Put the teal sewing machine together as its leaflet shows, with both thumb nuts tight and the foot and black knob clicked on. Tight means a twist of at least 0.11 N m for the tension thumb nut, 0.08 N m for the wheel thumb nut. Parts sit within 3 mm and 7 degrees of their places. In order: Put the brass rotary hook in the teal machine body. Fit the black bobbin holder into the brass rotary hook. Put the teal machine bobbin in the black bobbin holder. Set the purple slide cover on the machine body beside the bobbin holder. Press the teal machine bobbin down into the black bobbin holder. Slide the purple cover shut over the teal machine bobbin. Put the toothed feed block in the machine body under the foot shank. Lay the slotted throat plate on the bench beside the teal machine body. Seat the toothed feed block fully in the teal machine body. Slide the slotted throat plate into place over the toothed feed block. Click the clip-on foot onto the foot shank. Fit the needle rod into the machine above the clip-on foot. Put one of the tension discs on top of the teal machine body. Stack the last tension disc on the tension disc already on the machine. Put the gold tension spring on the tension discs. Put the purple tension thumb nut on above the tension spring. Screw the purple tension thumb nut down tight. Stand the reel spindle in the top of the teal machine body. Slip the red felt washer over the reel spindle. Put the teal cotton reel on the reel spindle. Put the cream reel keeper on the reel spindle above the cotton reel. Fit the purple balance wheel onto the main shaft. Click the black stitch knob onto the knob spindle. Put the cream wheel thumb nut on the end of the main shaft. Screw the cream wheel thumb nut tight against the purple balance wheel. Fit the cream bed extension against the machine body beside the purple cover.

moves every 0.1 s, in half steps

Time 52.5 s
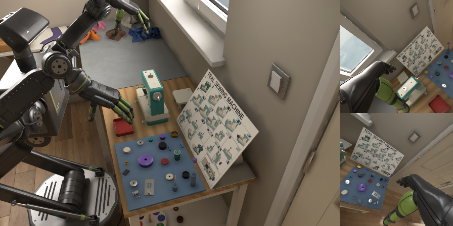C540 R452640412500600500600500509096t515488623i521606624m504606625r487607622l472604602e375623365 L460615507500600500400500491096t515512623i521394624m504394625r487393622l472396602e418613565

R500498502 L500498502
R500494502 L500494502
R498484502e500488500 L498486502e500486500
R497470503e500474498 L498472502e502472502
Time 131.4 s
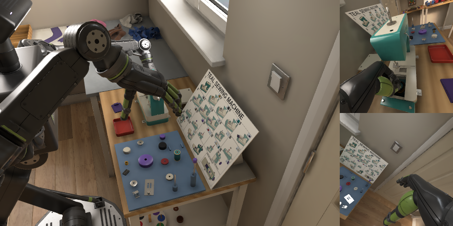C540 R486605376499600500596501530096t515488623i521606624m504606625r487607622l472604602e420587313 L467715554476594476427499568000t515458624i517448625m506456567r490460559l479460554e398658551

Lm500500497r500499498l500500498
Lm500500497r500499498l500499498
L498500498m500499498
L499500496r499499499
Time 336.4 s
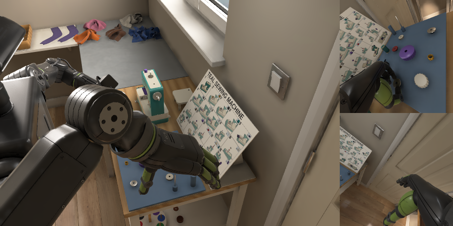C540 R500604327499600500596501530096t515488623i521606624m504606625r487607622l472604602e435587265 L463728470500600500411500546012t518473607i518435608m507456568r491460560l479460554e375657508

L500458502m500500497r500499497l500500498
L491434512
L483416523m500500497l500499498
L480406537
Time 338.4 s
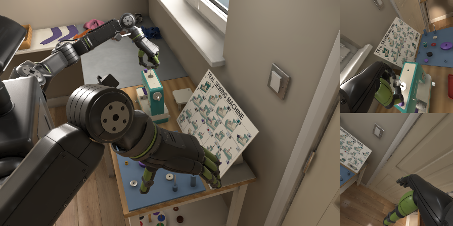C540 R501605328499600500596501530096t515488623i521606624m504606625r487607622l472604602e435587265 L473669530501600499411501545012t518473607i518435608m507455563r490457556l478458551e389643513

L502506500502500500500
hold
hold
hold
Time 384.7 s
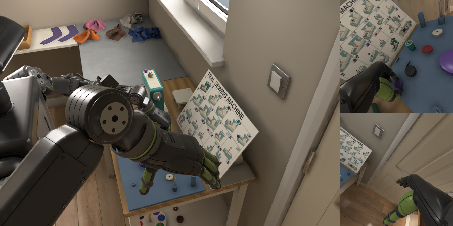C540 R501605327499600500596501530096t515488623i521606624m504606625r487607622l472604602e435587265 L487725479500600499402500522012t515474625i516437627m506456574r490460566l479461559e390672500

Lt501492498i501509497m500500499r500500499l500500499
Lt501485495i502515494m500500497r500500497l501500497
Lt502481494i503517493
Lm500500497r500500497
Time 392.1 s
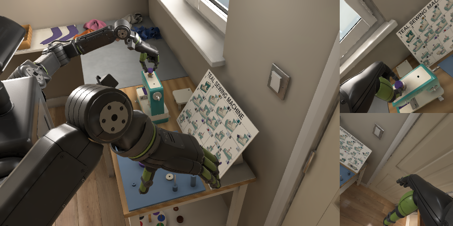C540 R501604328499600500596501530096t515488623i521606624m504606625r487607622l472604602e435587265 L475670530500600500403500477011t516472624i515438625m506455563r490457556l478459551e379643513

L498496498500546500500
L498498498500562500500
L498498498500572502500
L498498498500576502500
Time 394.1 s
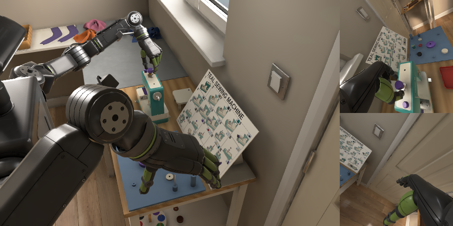C540 R501605328499600500596501530096t515488623i521606624m504606625r487607622l472604602e435587265 L475670530499600501426499568022t515479624i515428626m506456569r490459561l478460556e400645511

L496496499500488500500i500501500m500500506r500500503l500500503
L498494500500476498500m500501503r500500502l500500502
L498496498500460498500m500500502r500500502l500500502
L498498498500442500500r500500502
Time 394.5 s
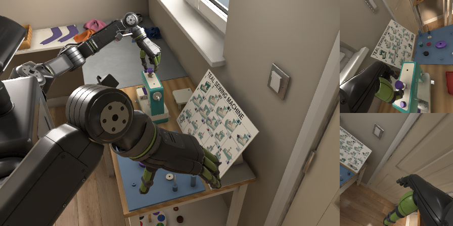C540 R501604328499600500596501530096t515488623i521606624m504606625r487607622l472604602e435587265 L474670530500600500416499553020t515478624i515429626m506457573r490459564l478461558e395646512

L498498500500428500500m500500501r500500502
L500498500500418498500
L500498500500412498500r500501501
L498496498500410498500
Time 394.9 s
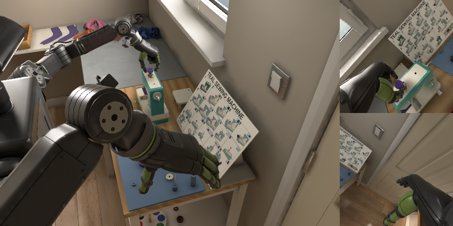C540 R500604328499600500596501530096t515488623i521606624m504606625r487607622l472604602e435587265 L474670530500600501401500488020t515478624i515429626m506457574r490460566l478461559e381644513

L498498498500412500500
L498500500498410500500
L500498500498410498500
L500498500500412498500
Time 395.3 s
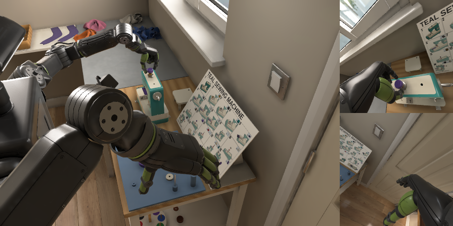C540 R500604327499600500596501530096t515488623i521606624m504606625r487607622l472604602e435587265 L474670530501600500429500430020t515478624i515429626m506457574r490460566l478461559e382645513

L500498500500422500500
L498498500500436500500
L498498498500462502500
L498498498500486502500
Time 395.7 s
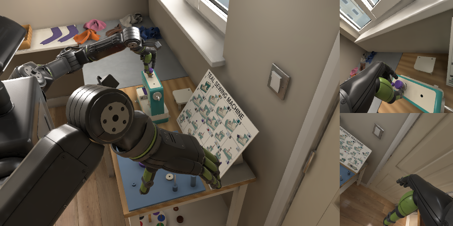C540 R501605327499600500596501530096t515488623i521606624m504606625r487607622l472604602e435587265 L474670530501600500460500408020t515478624i515429626m506457574r490460566l478461559e392649511

hold
Lt500495500i500506500
hold
Lt500495500i500506500
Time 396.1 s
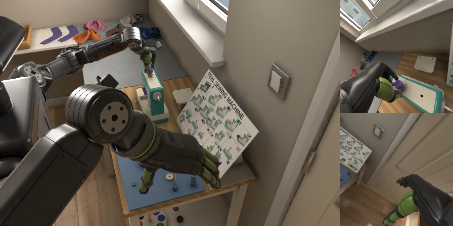C540 R501604327499600500596501530096t515488623i521606624m504606625r487607622l472604602e435587265 L474670530501600500461500408013t515474624i515434626m506457574r490460566l478461559e392649511

Lt500495500i500507500
Lt500495500i501507500
Lt500497499i500505498
Lt501489497i502512496m500500498r500500498l501500499
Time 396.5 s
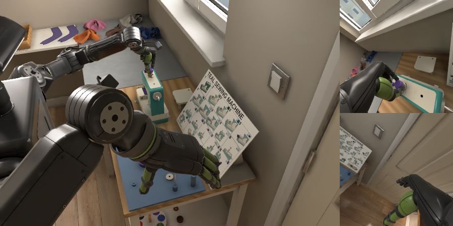C540 R501605327499600500596501530096t515488623i521606624m504606625r487607622l472604602e435587265 L474670530501600500461500408011t515472625i515436627m506457574r490460566l478461559e392649511

Lt502482494i503519493m500500497r500500497l501500497
L496498499500504500500t502480494i504520493
L498498500500528500500t501480493i503521492m500500497r500500497
L498498498500556500500m500500497r500500497l500500498e453476510
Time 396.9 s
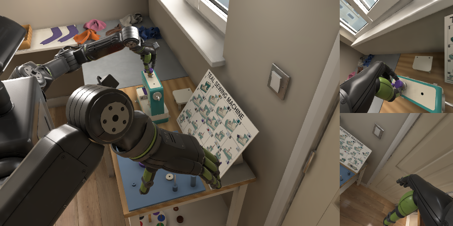C540 R501605327499600500596501530096t515488623i521606624m504606625r487607622l472604602e435587265 L474670530500600500448500414009t515471624i515437625m507457570r490460562l479461556e390649511

L498498498500576500500m500500497l500500498
L498498498500588500500t502480494m500500497r500500497l500499498
L498496498498594500500
L498496498498594500500m500500497r500499497l500499498
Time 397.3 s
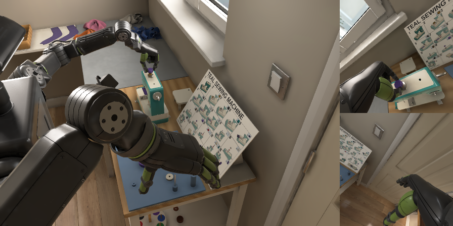C540 R500604328499600500596501530096t515488623i521606624m504606625r487607622l472604602e435587265 L474670530499600500407499464009t516471624i515437625m507456567r490460559l479460554e380643513

L500496498500594498500
L500496498500596498500m500500497l500499498
L498496498498596500500r500499498l500499498
L498496498500592500500
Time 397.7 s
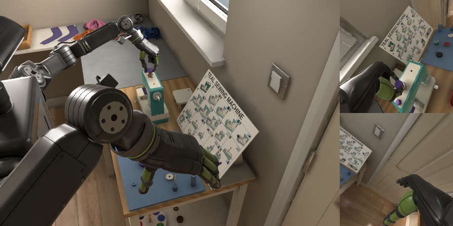C540 R500604328499600500596501530096t515488623i521606624m504606625r487607622l472604602e435587265 L474670530499600500406499533009t516471624i515437625m507456564r490459557l478458551e386645513

L499496496500582500500m500499499r499499499
L499496496500568500500
L499496496500542500500t500480494m500499499r499498499
hold
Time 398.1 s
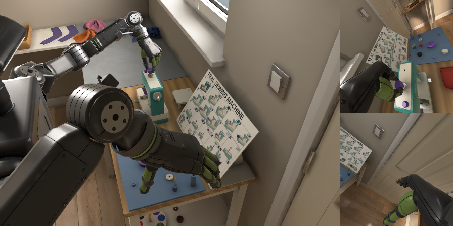C540 R501604328499600500595501530096t515488623i521606624m504606625r487607622l472604602e435587265 L474670530500600500427500568010t516472625i515438625m507455563r490458556l478458551e400645511

L498496498
hold
Lt501484495i503515495
Lt500495499i501505499
Lt500501500i500499500
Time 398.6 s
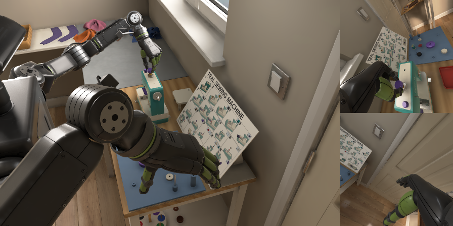C540 R501604328499600500596501530096t515488623i521606624m504606625r487607622l472604602e435587265 L474670530499600500427499568011t515472625i516438625m507455563r490457556l478458551e400644511

Lt500503500i499497500
Lt500504500i499495500
Lt500505500i500492500m500501505r500502504l500502504
Li500494500m500501504l500501503
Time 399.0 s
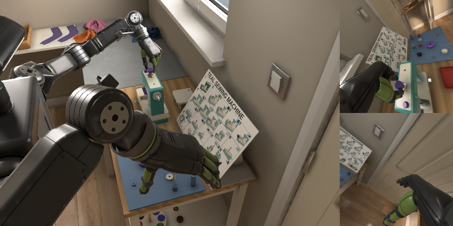C540 R501605328499600500596501530096t515488623i521606624m504606625r487607622l472604602e435587265 L474670529499600500427499568019t515477625i515431625m507456565r490458557l478459553e400644511

Lt500501500i500497500m499501509r500502507l501502506
Lr500500504l501500503
Lm500500506r500500503l500500503
Lm500500502r500500502l500500502
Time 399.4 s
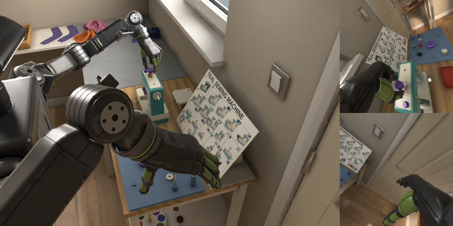C540 R501605328499600500596501530096t515488623i521606624m504606625r487607622l472604602e435587265 L474670530499600500427499568020t515478625i515429625m506457573r490459563l478460557e400644511

Lm500500502r500500502
Lr500500502
Lr500500502l501500501
hold
Lr500501501
L496498499l500501501
hold
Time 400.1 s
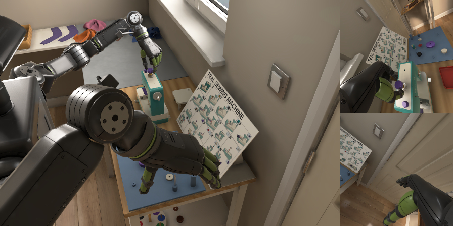C540 R501605328499600500596501530096t515488623i521606624m504606625r487607622l472604602e435587265 L474670530499600500427499568020t515478625i515429625m506457574r490460566l479461559e400644511

hold
hold
L498496498500488498500
L500496498502476498500
L498498500502460500500
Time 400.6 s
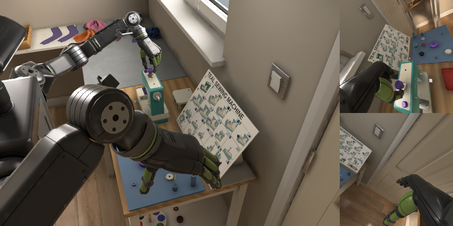C540 R501605328499600500596501530096t515488623i521606624m504606625r487607622l472604602e435587265 L474669530500600501421499561020t515478625i515429625m506457574r490460566l478461560e397645511

L498498500500442500500
L498498500500426500500
L498498500500416498500
L500498500500412498500
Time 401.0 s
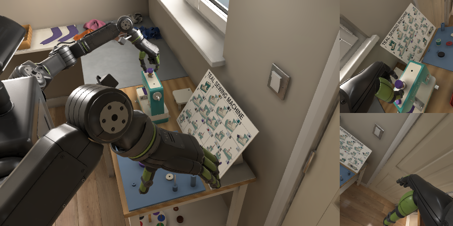C540 R500604328499600500596501530096t515488623i521606624m504606625r487607622l472604602e435587265 L474670530499600501402499521020t515478625i515429625m506457574r490460566l478461560e384645513

L500498498500412498500
L500498498498412498500
L498498500498412498500
L498500500500410500500
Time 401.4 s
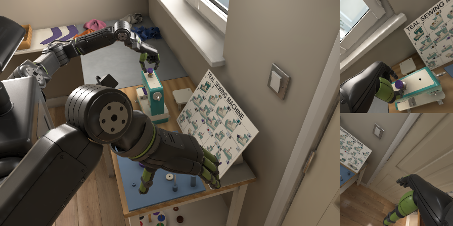C540 R500604327499600500596501530096t515488623i521606624m504606625r487607622l472604602e435587265 L474670530500600500413500450020t515478625i515429625m506457574r490460566l478461560e380643513

L498498500500412500500
L498496500500422500500
L498498500500436500500
L500498498500462500500
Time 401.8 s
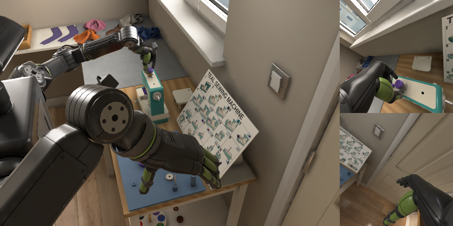C540 R501605327499600500596501530096t515488623i521606624m504606625r487607622l472604602e435587265 L474670530501600500455501411020t515478625i515429625m506457574r490460566l478461560e390648512

L498498498500486502500
hold
Lt500494500i500505500
L498498500
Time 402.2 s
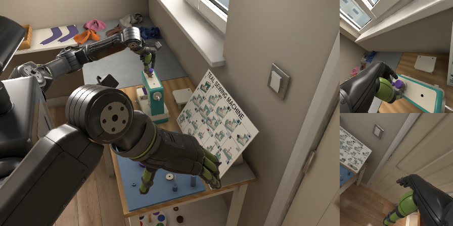C540 R501604327499600500596501530096t515488623i521606624m504606625r487607622l472604602e435587265 L474670530500600500461500408018t515477625i515430626m506457574r490460566l478461560e392649511

Lt500494500i500506500
Lt500495500i500506500
Lt500500499i501506500
Lt500499499i500502499
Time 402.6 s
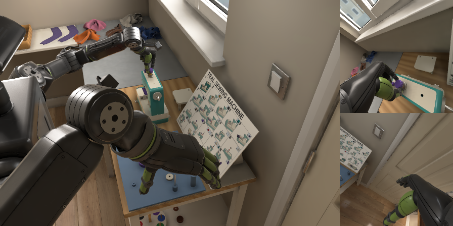C540 R501605327499600500596501530096t515488623i521606624m504606625r487607622l472604602e435587265 L474670530500600500461500408011t515473625i515435626m506457574r490460566l478461560e392649511

Lt500491497i501508497m500499499r500500499l501499499
Lt501483496i502515495m500500497r500500497l501500497
L498498498500504500500t502478493i503519493
L498496498500528500500m500500497r500500497l501500497e476484507
L500496500500554500500t502480494m500500497r500500497l501500497
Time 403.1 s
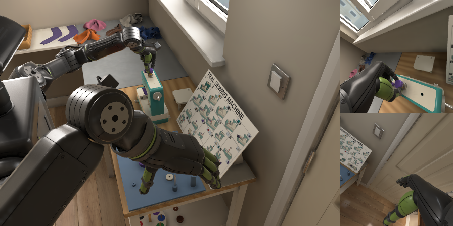C540 R501605327499600500596501530096t515488623i521606624m504606625r487607622l472604602e435587265 L474670530500600500457500410009t515471624i515437625m506457572r490460563l479461557e390647512

L500498500500576500500m500500497
L500498498498588500500m500500497r500500497l500500498
L498496498498594500500m500500497r500499497l500500498
L501496496498594498500
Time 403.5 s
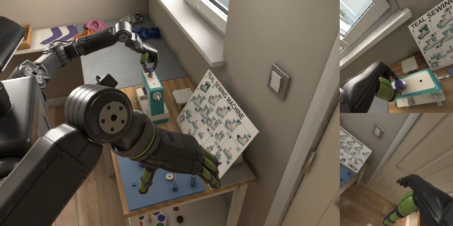C540 R500604328499600500596501530096t515488623i521606624m504606625r487607622l472604602e435587265 L474670530499600500410499457009t515470624i515437625m506456568r490460560l479461554e380642513

L501496496500594498500i503519494m500500497r500499498l500499498
L499496496500594500500
L499496496500594500500
L499496496500592500500m500499498r500499498l500499499
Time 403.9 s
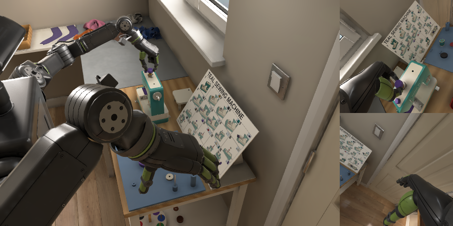C540 R500604328499600500596501530096t515488623i521606624m504606625r487607622l472604602e435587265 L474670530499600501401499516009t515470624i515436625m506456565r490459558l479460552e386644513

L499496496500584500500
L499496496500568500500
L499496496500540500500r500498499l500499499
L499496496502516500500
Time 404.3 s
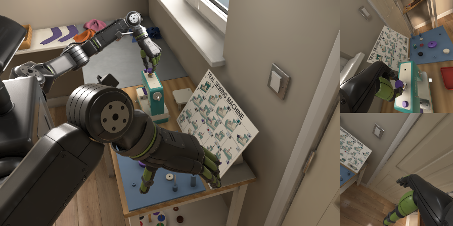C540 R501604328499600500596501530096t515488623i521606624m504606625r487607622l472604602e435587265 L474670530500600500426500567010t516471624i515437625m507455563r490458556l478459551e399644511

hold
hold
Lt501484495i502514495
Lt501495499i501505499
Lt500501500i500499500
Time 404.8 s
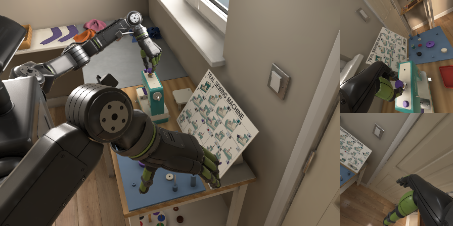C540 R500604328499600500596501530096t515488623i521606624m504606625r487607622l472604602e435587265 L474670530500600501427500569010t515471624i515437625m507455563r490457556l478458551e400644511

Lt500503500i500497500
Lt500504500i500495500
Lt500505500i500493500m500500502r500502504l500501504
Li500495500m500501507l500501503
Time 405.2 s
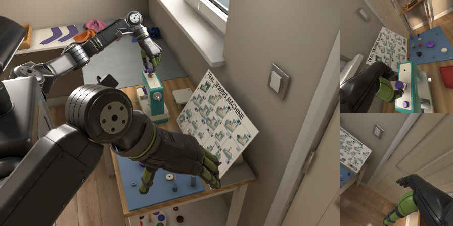C540 R501604327499600500596501530096t515488623i521606624m504606625r487607622l472604602e435587265 L474669530500600501427499569017t515476625i515432625m506455563r490457556l478459551e400644511

Lt500501500m500501509r500502507l501502506
L498498500500498500500l500501502
L498498500500488500500m500500505r500500503l500500502
L496498499500476500500r500500502l500500502
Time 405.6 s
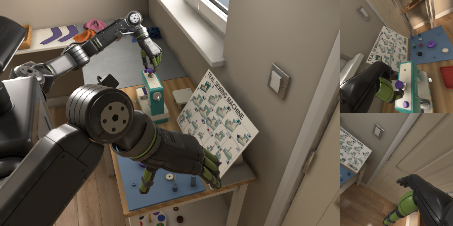C540 R501605328499600500596501530096t515488623i521606624m504606625r487607622l472604602e435587265 L475670530500600501425499566019t515478625i515429625m507457572r490459563l478460556e399644511

L496498499500460500500r500500502
L498498500500444500500
L498498498500428498500r500500502l501500502
L498496498500416498500
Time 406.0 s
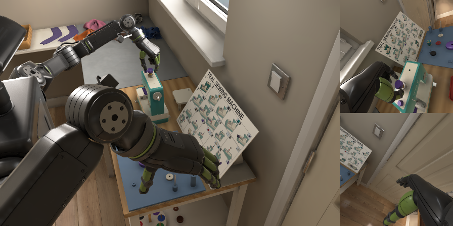C540 R501604328499600500596501530096t515488623i521606624m504606625r487607622l472604602e435587265 L474670530499600501405499530019t515477625i515429625m507457574r490459565l478460558e387645513

L498496500500412498500
L500498500500412498500l500501501
L500500500498410500500
L500498500498410500500
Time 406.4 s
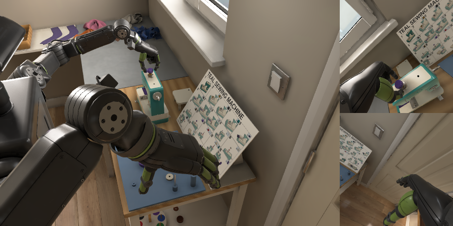C540 R500604327499600500596501530096t515488623i521606624m504606625r487607622l472604602e435587265 L474670530499600501404500474019t515477625i515429625m507457574r490459566l479461560e379642513

L500498500500410498500
L498498500500412498500
L498498500500422500500
L498498498500436502500e553516493
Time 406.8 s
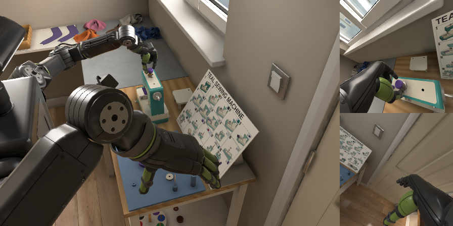C540 R501604327499600500596501530096t515488623i521606624m504606625r487607622l472604602e435587265 L474670530501600500445501416019t515477625i515429625m507457574r490459566l479461560e387647512

L498498498500462502500
hold
hold
L496498499500500500500t500494500i500505500
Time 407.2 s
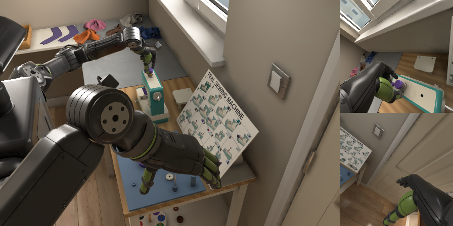C540 R501605327499600500596501530096t515488623i521606624m504606625r487607622l472604602e435587265 L474670530500600500460500408019t515477625i515429625m507457574r490459566l479461560e391647512

hold
Lt500494500
Lt500494500i500505500
Lt500500499i500505500
